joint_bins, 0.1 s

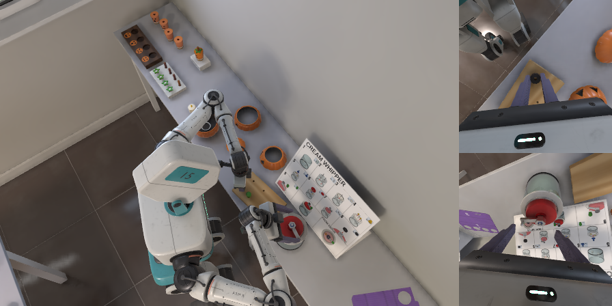R joints 107 35 -95 132 66 -92 103, 451 -115 1007, 62 -5 -78, 10 100 1, 107. L joints 82 46 -88 133 84 -92 69, 313 153 874, 0 1 -100, 32 95 1, 27. Torso joints 335. Base. Camera 227 -503 2479, 4 46 -89, 97 -24 -8

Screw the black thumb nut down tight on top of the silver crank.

129 140 130 134 128 138 109 222 140 126 129 127 142 126 133 50 124 128 128 128
